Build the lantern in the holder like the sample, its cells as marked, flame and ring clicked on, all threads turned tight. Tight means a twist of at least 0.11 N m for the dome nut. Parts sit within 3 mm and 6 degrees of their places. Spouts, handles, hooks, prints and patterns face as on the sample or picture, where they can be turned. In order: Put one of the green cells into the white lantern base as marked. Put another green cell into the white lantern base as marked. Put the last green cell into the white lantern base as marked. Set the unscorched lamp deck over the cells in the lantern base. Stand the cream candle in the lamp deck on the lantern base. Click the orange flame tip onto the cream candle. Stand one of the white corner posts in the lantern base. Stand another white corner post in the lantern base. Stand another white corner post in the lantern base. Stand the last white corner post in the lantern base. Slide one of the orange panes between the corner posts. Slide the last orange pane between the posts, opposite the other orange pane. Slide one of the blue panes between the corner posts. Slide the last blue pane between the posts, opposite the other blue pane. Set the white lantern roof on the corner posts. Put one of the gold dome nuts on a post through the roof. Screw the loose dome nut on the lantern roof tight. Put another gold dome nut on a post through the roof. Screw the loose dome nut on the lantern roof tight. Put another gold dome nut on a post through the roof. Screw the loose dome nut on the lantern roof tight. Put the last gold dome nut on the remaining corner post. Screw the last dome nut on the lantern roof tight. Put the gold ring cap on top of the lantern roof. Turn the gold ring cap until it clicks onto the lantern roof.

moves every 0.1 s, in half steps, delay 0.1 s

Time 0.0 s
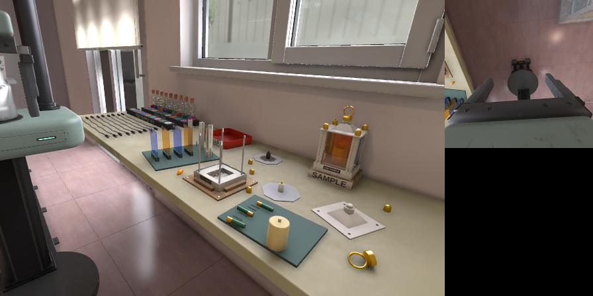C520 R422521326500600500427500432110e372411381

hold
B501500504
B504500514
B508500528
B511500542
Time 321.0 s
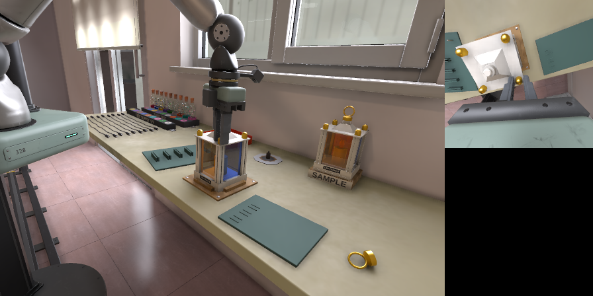C520 R502544386500600500561500421019e430433402

R500500498500390500500
R500500500500390500500
R500500500500392500500e498496470
R500500500500392500500
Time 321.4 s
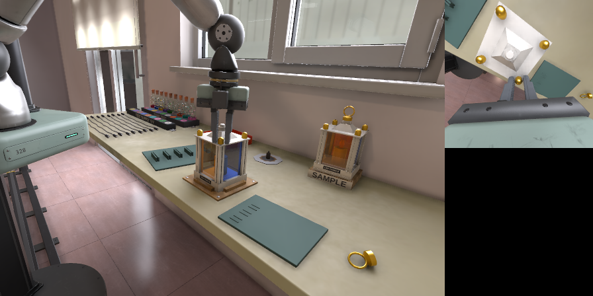C520 R502544386500600500600500503019e429431392

R500500502500390500500
R500500500500390500500
R500500500500392500500
R500500500500392500500e500502470
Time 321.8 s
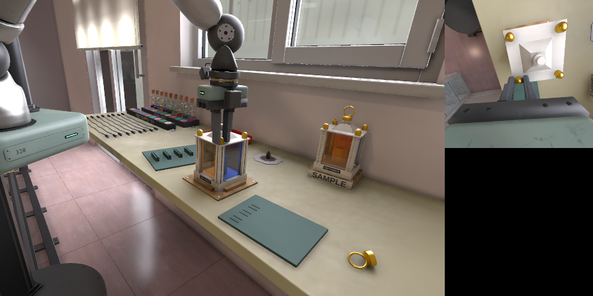C520 R502544386500600499572500569019e429431386

R500500498500416500500
R500500500500460500500
hold
hold
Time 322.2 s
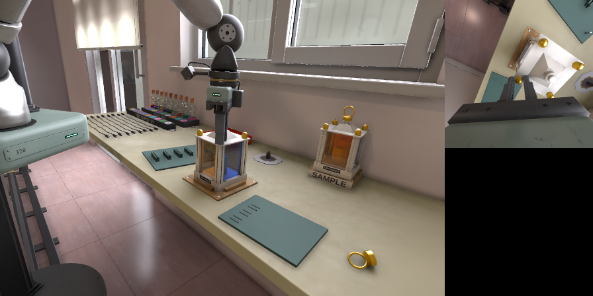C520 R502544386500600499522500598019e429431381

R500500500500500500481
hold
hold
hold
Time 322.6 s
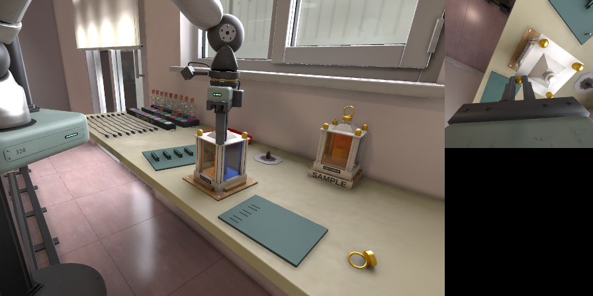C520 R502544386500600499521500598014e429431381

R500500500500526500500
R500500500502570500500
R500500500502600500500
R500500500500608500500
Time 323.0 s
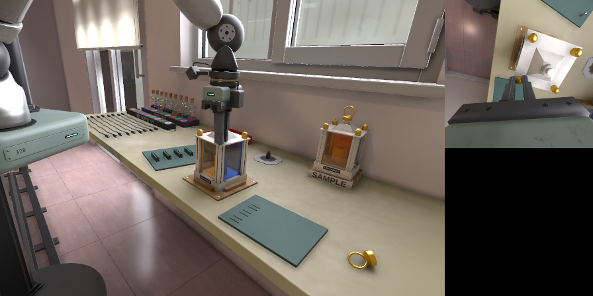C520 R502544386500600500562500578014e429431385

R500500500500608500500e502500542
R500500500500610500500
R500500502500610500500
R500500500500610500500
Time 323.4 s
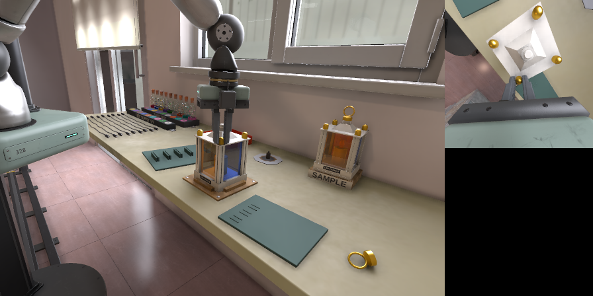C520 R502544386500600500600500507014e429431393

R500500500500610500500
R500502500500610500500
R500502500500612500500e504508540
R500502500500612500500
